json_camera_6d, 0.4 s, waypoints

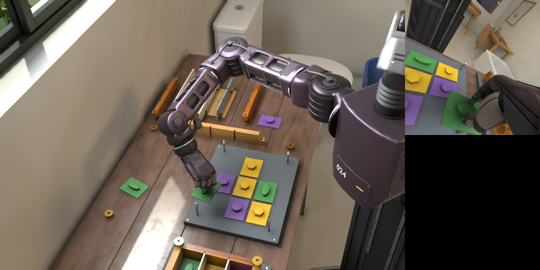R 10 138 1277, 7 74 67, 68 46 -58, 8, tips 14 25 104, 13 54 105, 6 37 53, -8 36 47, -18 35 43. Base. Camera 1076, -7 -74 -67
{"arm": {"position": [0.010, 0.138, 1.277], "rotation": [0.734, -0.491, 0.469, 0.675, 0.456, -0.580], "gripper": 0.008, "thumb": [0.014, 0.025, 0.104], "index": [0.013, 0.054, 0.105], "middle": [0.006, 0.037, 0.053], "ring": [-0.008, 0.036, 0.047], "little": [-0.018, 0.035, 0.043]}, "base": [0.000, 0.000, 0.000]}

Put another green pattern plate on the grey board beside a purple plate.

{"arm": {"position": [0.037, 0.171, 1.325], "rotation": [0.650, -0.545, 0.529, 0.756, 0.391, -0.526], "gripper": 0.000, "thumb": [0.014, 0.035, 0.101], "index": [0.014, 0.045, 0.102], "middle": [0.006, 0.037, 0.053], "ring": [-0.008, 0.036, 0.047], "little": [-0.018, 0.035, 0.043]}, "base": [0.000, 0.000, 0.000]}
